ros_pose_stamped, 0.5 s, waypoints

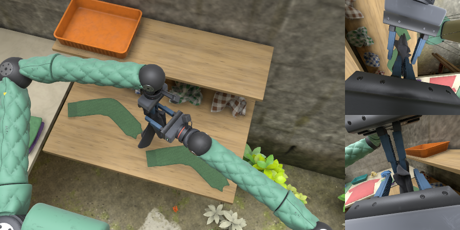R 629 -64 400, 36 93 0, 93 -36 0, 59. L 628 -65 429, 0 0 -100, -94 35 0, 7. Base. Camera -19 -317 1705, 45 13 -89, 28 -96 1
right_pose: {position: {x: 0.6290, y: -0.0638, z: 0.3998}, orientation: {x: -0.581, y: -0.402, z: -0.584, w: 0.401}}
right_gripper: {position: 0.0588}
left_pose: {position: {x: 0.6283, y: -0.0647, z: 0.4286}, orientation: {x: 0.569, y: -0.822, z: -0.001, w: 0.000}}
left_gripper: {position: 0.0073}
base: {forward: 0.0000, left: 0.0000, turn_left: 0.000}

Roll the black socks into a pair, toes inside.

right_pose: {position: {x: 0.6291, y: -0.0636, z: 0.4000}, orientation: {x: -0.584, y: -0.400, z: -0.582, w: 0.401}}
right_gripper: {position: 0.0326}
left_pose: {position: {x: 0.6284, y: -0.0648, z: 0.4286}, orientation: {x: 0.571, y: -0.821, z: 0.000, w: 0.001}}
left_gripper: {position: 0.0052}
base: {forward: 0.0000, left: 0.0001, turn_left: 0.000}
